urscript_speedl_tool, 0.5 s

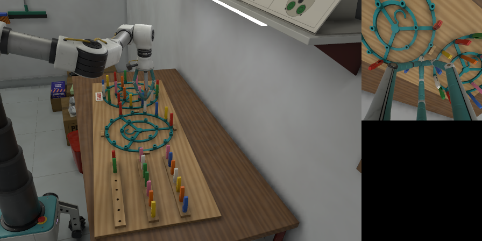R -119 665 1209, 1 100 -1, -24 1 97, 0, tips 0 -7 200, 5 2 198, -5 2 198. Base. Camera 769, 4 54 84, 100 -7 0

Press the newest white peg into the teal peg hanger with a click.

speedl(in_tool([0.000, 0.000, 0.008, 0.01, 0.00, 0.00]), a=5)
rq_move(254)
set_thumb([0.000, 0.014, -0.007])
set_index([0.000, 0.000, 0.000])
set_middle([-0.002, -0.001, 0.000])
set_base([0.000, 0.000, 0.000])
